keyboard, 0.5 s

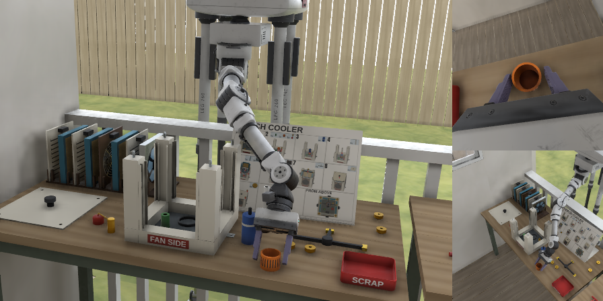R 133 631 1168, -18 75 -64, -96 0 28, 65. Base. Camera 658, 1 29 96, 100 -3 0

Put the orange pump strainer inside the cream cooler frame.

> r20 x18
